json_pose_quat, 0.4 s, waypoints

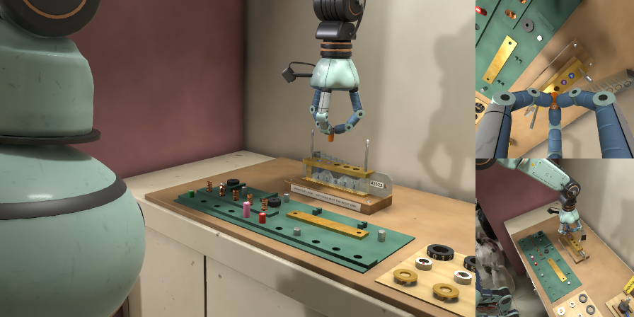R 543 -15 136, -2 0 -100, 97 25 -2, 7, tips 0 -12 132, 9 5 131, -10 6 132. Base. Camera -265 -565 341, 68 68 -26, 71 -70 1
{"arm": {"position": [0.543, -0.015, 0.136], "rotation": [0.006, -0.613, -0.790, 0.006], "gripper": 0.007, "thumb": [0.000, -0.012, 0.132], "index": [0.009, 0.005, 0.131], "middle": [-0.010, 0.006, 0.132]}, "base": [0.000, 0.000, 0.000]}

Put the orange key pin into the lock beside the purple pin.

{"arm": {"position": [0.557, -0.026, 0.097], "rotation": [0.001, -0.656, -0.755, 0.002], "gripper": 0.000, "thumb": [0.000, -0.008, 0.129], "index": [0.004, 0.002, 0.128], "middle": [-0.004, 0.002, 0.127]}}
